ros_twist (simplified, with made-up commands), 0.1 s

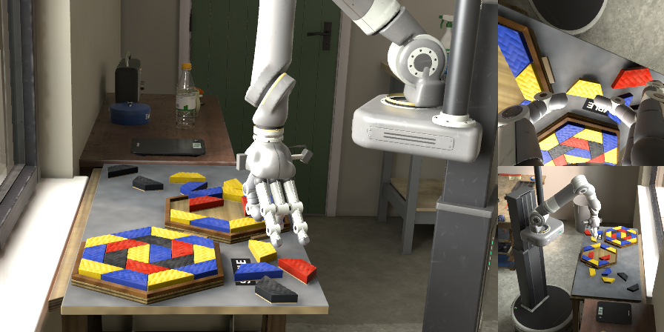R 258 414 911, -2 2 -100, -72 69 3, 43, tips 0 -34 158, 30 117 164, 0 32 160, -30 122 159. Base. Camera -270 1809 1465, 36 -89 -28, -92 -39 5

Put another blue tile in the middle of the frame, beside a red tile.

twist: {linear: {x: -0.058, y: 0.199, z: -0.006}, angular: {x: 0.00, y: 0.02, z: -0.32}}
gripper: {position: 0.043}
thumb: {thumb_x: 0.000, thumb_y: 0.000, thumb_z: 0.000}
index: {index_x: 0.000, index_y: 0.000, index_z: 0.000}
middle: {middle_x: 0.000, middle_y: 0.000, middle_z: 0.000}
ring: {ring_x: 0.000, ring_y: 0.000, ring_z: 0.000}
cmd_vel: {linear: {x: 0.000, y: 0.000}, angular: {z: 0.00}}
